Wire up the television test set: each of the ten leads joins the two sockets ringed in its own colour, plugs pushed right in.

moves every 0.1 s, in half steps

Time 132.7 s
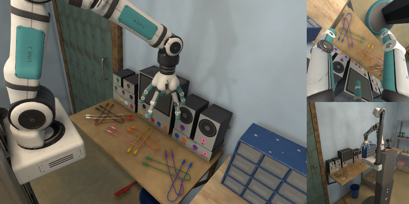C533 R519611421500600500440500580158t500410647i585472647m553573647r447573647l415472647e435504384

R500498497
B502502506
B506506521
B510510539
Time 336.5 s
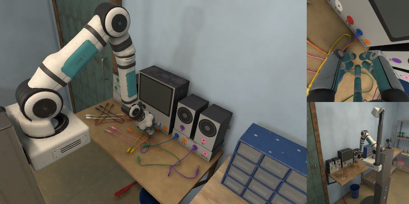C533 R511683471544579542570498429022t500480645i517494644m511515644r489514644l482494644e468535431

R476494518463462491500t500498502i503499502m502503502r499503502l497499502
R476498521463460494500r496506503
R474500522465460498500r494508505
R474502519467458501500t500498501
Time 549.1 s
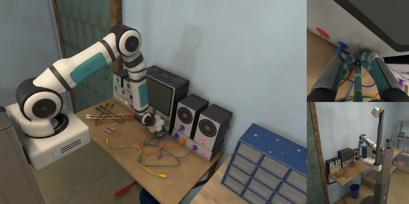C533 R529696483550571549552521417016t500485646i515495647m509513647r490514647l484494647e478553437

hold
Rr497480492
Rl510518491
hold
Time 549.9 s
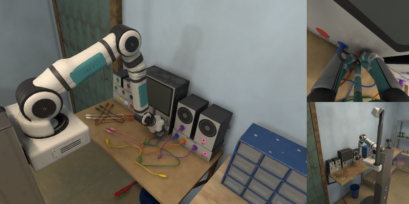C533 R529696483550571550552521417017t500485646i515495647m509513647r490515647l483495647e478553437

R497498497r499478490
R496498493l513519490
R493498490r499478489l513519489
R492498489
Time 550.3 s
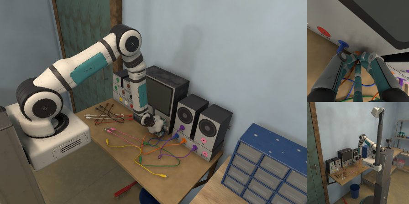C533 R528696482550571550552521417016t500485646i515495647m509513647r490514647l484494647e478553437

R495498491r499477489
hold
Rt500499501
Rr499476489l513519488
hold
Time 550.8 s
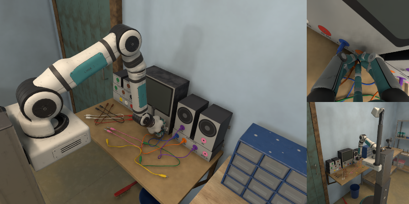C533 R527696482550571550552521417016t500484647i515495647m509513647r491514647l484494647e478553436

Rr499476488l513520488
hold
hold
R500498500r498476488l513521488
R503498503501500501500
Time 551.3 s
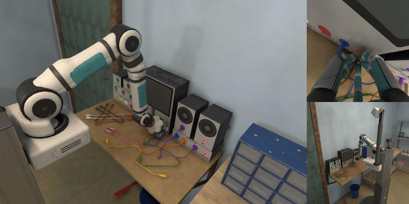C533 R527696482550571550552521417016t500484647i515495647m509513647r491514647l485494647e478553436

R504498504t500500499l513521487
R503498503
R503498503
R503498503r498475487
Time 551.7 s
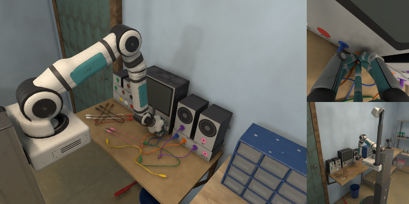C533 R528696483550571550552522417016t500484646i515495647m509513647r491514647l485494647e478553437

R504498501r497475487l513522487
R504498501
hold
hold
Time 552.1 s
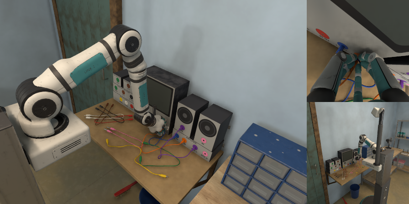C533 R529696484550571550552522417016t500484646i515495647m509513647r491514647l485494647e478553437

Rt500500501
Rl513523487
Rr497474487l513523487
Rl513523486
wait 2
R499498496507500493500
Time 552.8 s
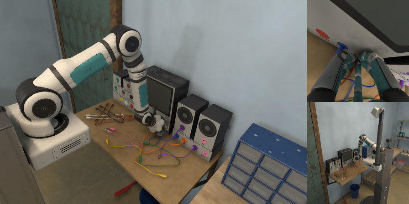C533 R529696484550570551552522418016t500484647i515495647m509513647r491514647l485494647e478553437

R496496496516500485500r496474487
R494498494519500482500t500500499r496473486l514524486
R496498496516500482500
R499498496513500485500
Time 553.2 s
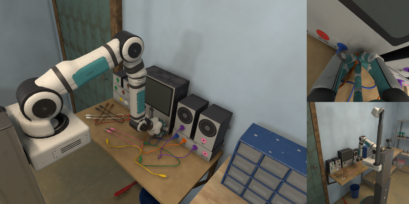C533 R528696483558557558555525420017t500484646i515495647m509513647r490514647l484494647e480559438

R500496497512500489500l515524485
R504496501
R506496506r498472485
R506496506l516525484
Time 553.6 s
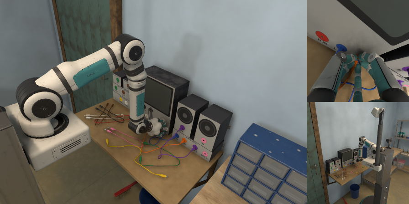C533 R529696484560553560556526421017t500484646i515495647m509513647r490514647l484494647e481562438

R507496504
hold
Rr498471484l516525483
Rl517525483
hold
Rl517526483
Rr499470484l517526483
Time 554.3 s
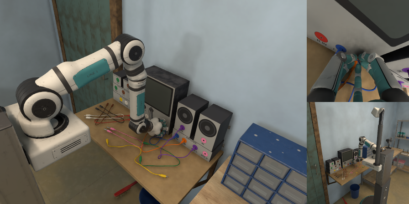C533 R529696484560553560556526421017t500484646i515495647m509513647r490514647l484494647e481562438

Rl518526482
hold
Rr499470483
Rl518526482
Rr499469483l518527481
Rl519527481
Rr499469483
Rr499469482l519527480
hold
Rr499468482
Rl520527480
Rr500468481l520527479
Rl520528479
hold
Rr500467481
hold
Rr500467480l521528478
hold
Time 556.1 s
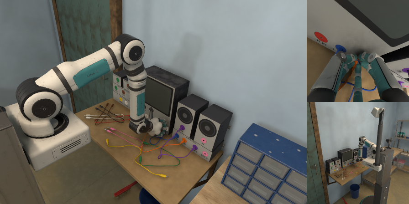C533 R529696484560553560556526421016t500484646i515495647m509513647r491514647l484494647e481562438

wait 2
Rr500466480l522529477
hold
Ri499500500m499499500r500472485l518524483
R500498500503498497500t500503501i495501500m497496500r500491497l506508496
R499498499506498494500t500500501i499500500m499499500r499497499l502504499
R499500499509498492500t500495500i506498499m503505499r497499498l498503498
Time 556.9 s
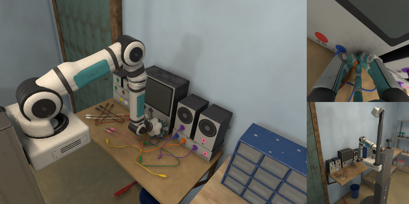C533 R529695484561549562557527423015t500485647i512496647m508511647r490515647l483494647e482563438

R497500497509498492500t500491500i510497500m506509500r494503498l494502498
R497498497507498493500t500489500i513496500m508511500r492506498l490500498
R497498497507498493500t500491500i510497500r490507498l488499498
R497498494i509497501m504505500r491507500l489498500
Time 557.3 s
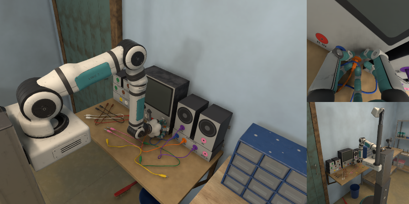C533 R529695484562543566560528425037t500473647i524492646m515521646r484520644l474494644e483567438

R499496496i507498501r493507501l491497501
R499494499l498498502
R497494497l502499502
R497498497r500502501
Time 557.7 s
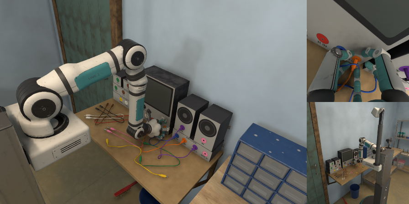C533 R529694484562542566560528425044t500472647i528491646m516523647r479525645l470491647e483566438

R497502494r501501502l503500500
R497508494r502500502
R499514496i499500500r503500502
R499516499r503500501
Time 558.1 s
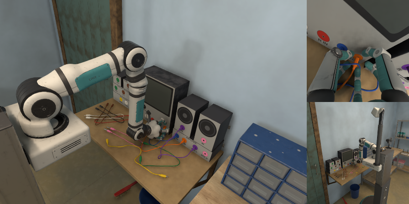C533 R528697483562542566560528425042t500472647i528491647m517523647r482524647l473491646e484568438

R499516499t500501500i499500500r501501500
R500512497t500502500i497501500m499498500r502498500l503500500
R500506497t500504499i495502498m497495498r503495498l505501498
Rt500501500i499500500m500499500r500499500l500500501
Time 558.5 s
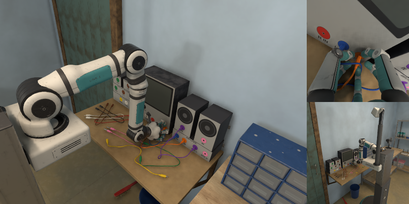C533 R528699483562542566560528425035t500474646i525492646m515520646r485521646l476492646e484571438

R500500500t500503500i498501500m499498500r501498500l501501500
Rt500504500i497501501m498498501r502497501l503501501
hold
Rt500505500i496501500m497497500r502496500l504501500
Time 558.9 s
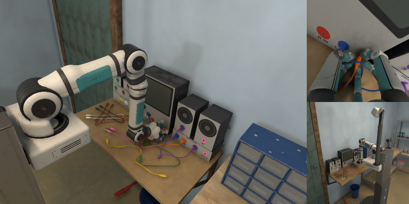C533 R528699484562543566560528425029t500478646i523493647m514518647r487519647l478493647e484571439

Rt500504500i495502500m497496500r503496500l505502500
Rt500504500i495502500m497496500r503496500l505502500
Rt500504500i495502500m497496500r503496500l505502500
Rt500504501i495502500m497495500r503496500l505502500
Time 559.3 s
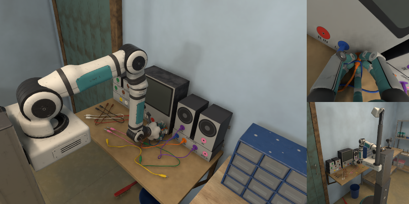C533 R528699484562542566560528425020t500483646i517495647m511515647r489514647l483495647e484571439

Rt500504501i495501500m496495500r503496500l505502500
Rt500505500i495501500m496495499r503496500l505502500
Rt500507499i494502499m495494498r501499499l506502499
Rt500507499i494502499m495493498l501500499
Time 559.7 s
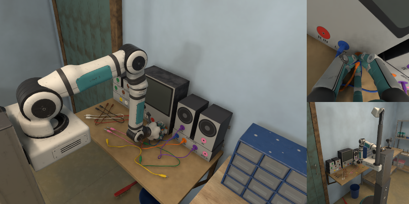C533 R528699483562542566560528425014t500488648i513496648m509513649r490513648l486496648e484571439

Rt500505499i496501499m497497498
R501498499t500511493i484505490m489485489r511485491l517505490
Rt500521485i472509479m482474477r519475480l530510479
Rt500523484i470510476m480471474r521472476l533510476
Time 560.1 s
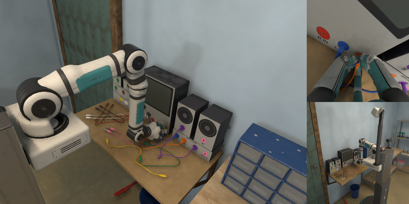C533 R529699484562542566560528425009t500491646i511497646m508511647r492512647l489496646e484571439

Rt500519488i474508481m483476480r517476481l527509481
Rt500520486i472509478m481474477r518474478l529509478
Rt500519487i474509480m482476479r517476480l527509480
hold
Rt500522485i471510477m481473476r519473477l530510477
Rt500524483i468511473m479471472r521471473l533511473
Rt500525481i466511470m478470469r522470470l535511470
R503500503
R506500506
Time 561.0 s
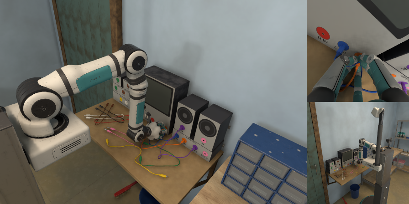C533 R529699484562542566560528425008t500491646i510497646m507510647r492511647l489496646e484571439

R510500507i466511471m478470470
R513500510
R515500513
R515500513
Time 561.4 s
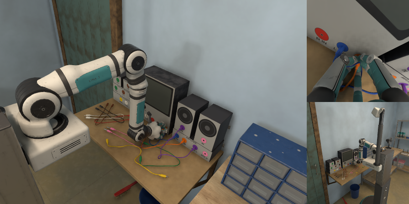C533 R529699485562542566560528425008t500491646i510497646m507510647r492511647l489496646e484571439

R517498514
R519500517
hold
hold
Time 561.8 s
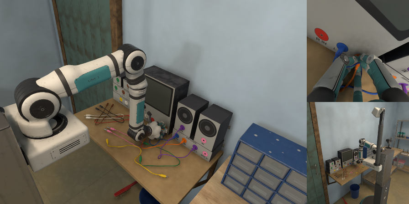C533 R529699485562543566560528425008t500491646i510497646m507510647r492511647l489496646e484571439

R514500512
R510500507t500524482i468510472r522470471l534511471
R507500504t500515488i477507481m485479480r516478480l524508480
R504500501t500496497i498500495m498497494r503496494l503501494
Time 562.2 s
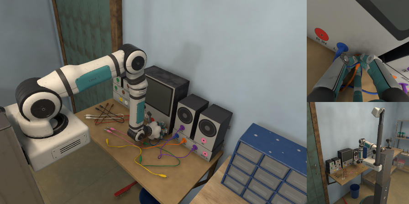C533 R529699485562542566560528425008t500490646i510497646m507510647r492511647l489496646e484571439

R503500500t500484500i514495500m508511499r493510499l487496499
R500498500t500482502i517495502m510513501r492513501l484496501
R496496496t500485502i518495503m510514502r491514502l483496502
Rt500494501m505507502r493510502l487497502
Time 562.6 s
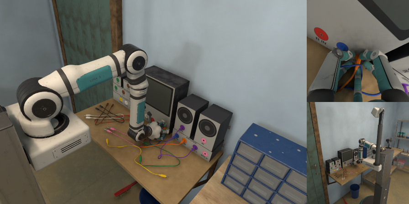C533 R529699485562543566560528425037t500473647i521493645m516521646r485521646l475492646e484571439

R497494494t500499500i511497502m501502500r496507500l491498501
R497492494t500501500i509498502m499499500r498504500l495499501
R496486493l498500501
R492480491i505499502r500500501l501500500
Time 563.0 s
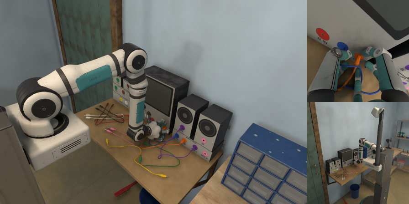C533 R529698484562542566560528425043t500472647i530491646m517523646r481527646l467490647e484570438

R488472487i502499502r501498501l502501500
R483464483497500503500t500502500i499500500m499499500r500499500l501500499
R473456481494500506500i494501499r502497499l505501499
R466456482491500508500i493502499m499499500r503496500l506501500
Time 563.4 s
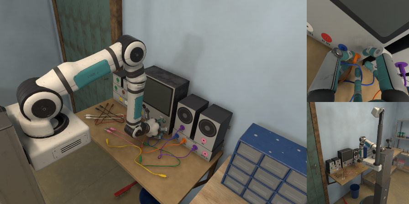C533 R525691480561545565559528424040t500474647i531490647m516522646r482525647l469490647e482560437

R468464487488500511500r503496500l505501500
R475476491488500511500t500501500i498500499m499499500r501499500l502500499
R486488494493500507500t500499500i498500500r501499500l503501499
Rt500499500
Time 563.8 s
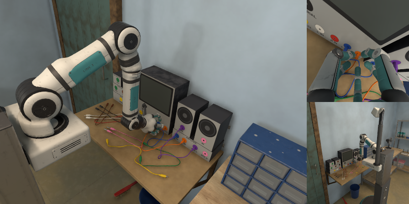C533 R519685478558554561557526422037t500474647i526491646m515521646r484522647l473491646e477550436

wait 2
Rt500501500
hold
Ri498501500m499499500r501498500l501500500
R499496499497498500500t500504500i497501500m498497500r502497500l504501500
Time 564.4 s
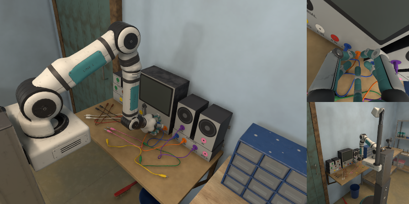C533 R519686478558555561558526422035t500474647i524492647m515520646r485521647l475492646e477550436

R494492500492496497500t500506498i491503496m495493497r506492496l508502497
R487488501482490493500t500501500i499501500m500499500r501499500l500500501
R479486504472484488500t500500501i500501500m501500500r501500500l499500500
R470488506462478487500t500508496i490504495m494491495r506491495l510503495
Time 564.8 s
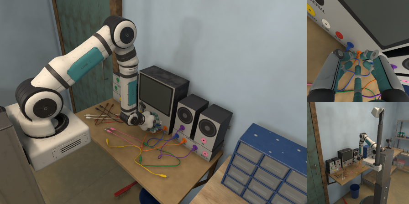C533 R516684479556561556566508425028t500477647i520494646m513517646r488517646l478493646e473545436

R462490509456472486500t500501500i501500501m500501501r499501501l500500501
R456494512455470488500l499500502
R455496510455468491500
R453498512458466494500t500498501
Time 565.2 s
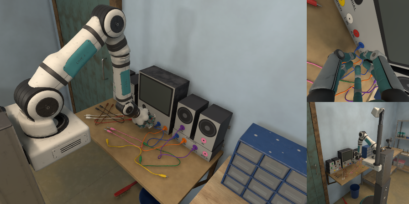C533 R506683482550574546581479445027t500479646i521494647m513518646r487518647l479493647e463538439

R453498512459464495500i501499500r500501500
R450500512460462496500
R449500513463462499500
R449502513466460502500
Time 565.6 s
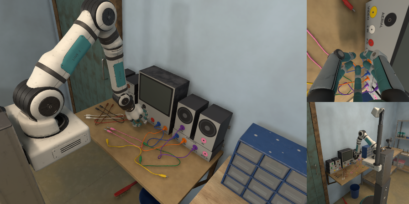C533 R494684485540585536592466479028t500478646i521493646m513518646r487518646l479493647e455533441

R449502513469458505500
R447504512470456509500
R447506512473456512500
R449506513477456514500
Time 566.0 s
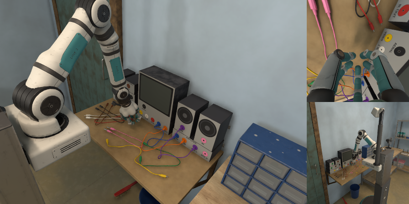C533 R482686488523594526594472518028t500478646i521493646m513518647r487518646l479493647e450531442

R449508513480456517500
R459506509486462514500
R470504506491472511500
R474504505494476511500
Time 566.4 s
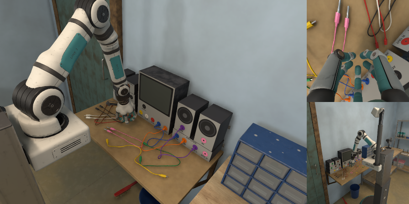C533 R473688490508598520588484544028t500478646i521493646m513518647r487518646l479493647e449532444

R474504505494476511500
R469510508493470515500
R460516511491460520500
R462520509491460520500
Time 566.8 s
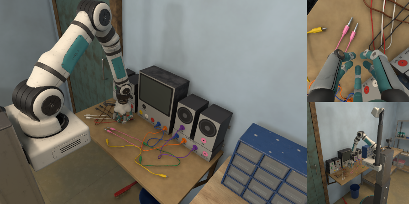C533 R465691492491599514575497566028t500478646i521493646m513518647r487518646l479493647e449535447

R472524505493466518500
R483520502494478514500
R494512500497488508500
R499504499
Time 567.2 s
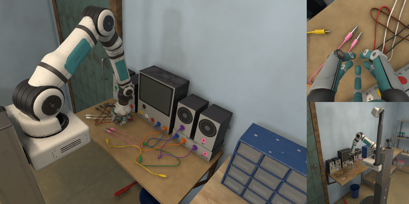C533 R461695493481598508564506577028t500478646i521493646m513518647r487518646l479493647e451541451

hold
hold
hold
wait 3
R492500494
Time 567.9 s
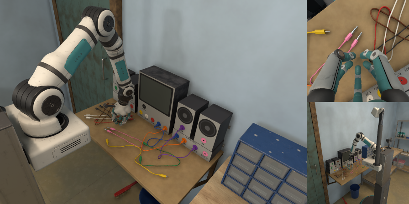C533 R461695493481598508564506576028t500478646i521493646m513518647r487518646l479493647e452541451

R483502491
R479504487
R478508488
R478510488
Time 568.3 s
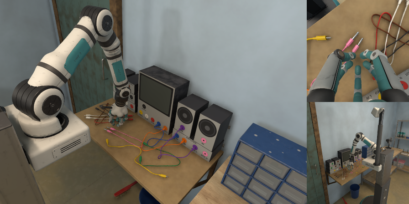C533 R456697491481598508564506576028t500478646i521493646m513518647r487518646l479493647e450541451

R478514488
R479516490
R483518491
R487520493
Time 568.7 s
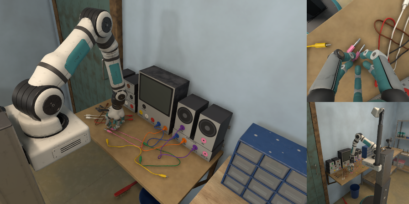C533 R452701489481598508564506576028t500478646i521493646m513518647r487518646l479493647e449543454

R493522496
R497520497
R500518497
R500516497
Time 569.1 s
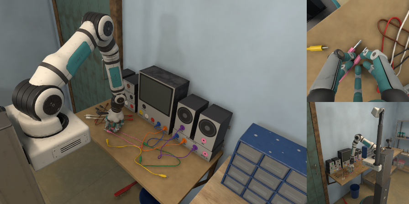C533 R452706489481598508564506576028t500478646i521493646m513518647r487518646l479493647e449547456

R500512497
hold
hold
R499504496t500503500i501500500m498497500r502497500l503501500
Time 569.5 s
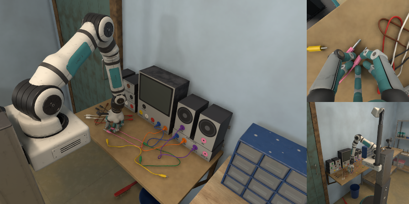C533 R452706489481598508564506576028t500479646i521493646m513518647r487518646l480494647e450548457

Rt500504500m497496500r502496500l505501500
Rt500504500m497496500r502496500
R500504497t500504500i501499501m497496500r502496500l505501500
Rt500504500i501499501m497496500r503496500l499500500
